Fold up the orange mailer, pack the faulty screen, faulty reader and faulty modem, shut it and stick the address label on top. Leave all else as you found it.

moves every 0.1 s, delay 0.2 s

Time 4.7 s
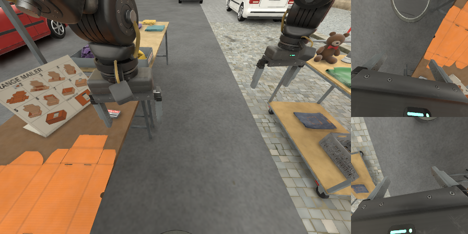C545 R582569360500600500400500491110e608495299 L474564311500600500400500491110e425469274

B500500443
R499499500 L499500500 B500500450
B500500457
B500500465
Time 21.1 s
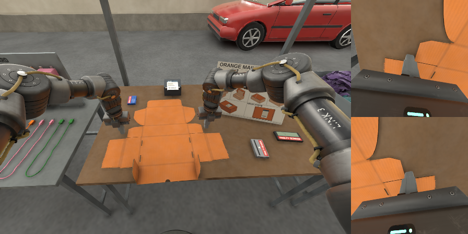C545 R541649382500600499600500509000e570550335 L430649373500600499600500508000e411550320

hold
hold
L500502501
R499501501 L500502501
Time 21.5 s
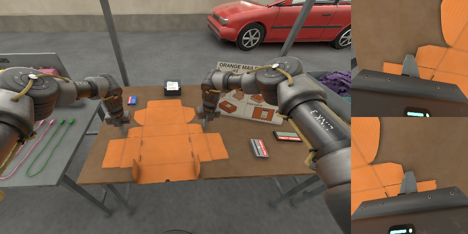C544 R540649383500600500600500509000e570550336 L430649374500600500600500508000e411550322

L500502500
R499500499
hold
L500501500
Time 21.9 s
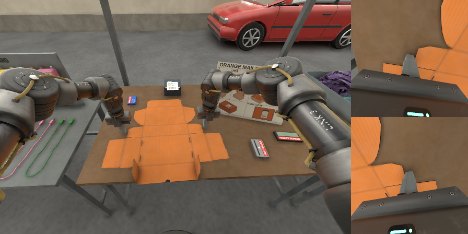C544 R540649383500600500600500509000e569551336 L430649374500600500600500508000e411551321

hold
R500502499 L501502500
R499507498500501500500 L502506500
R498511498499501500500 L503510500e503511501
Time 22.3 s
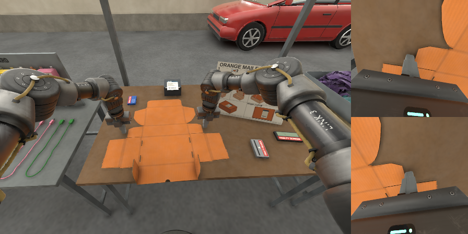C545 R540649383500600500600500509000e569551336 L430650374500600500600500508000e411551321

R498510499 L503509500e502512501
R497506500 L504506500e502509501
R496502500 L505503500
R495501499 L507502500
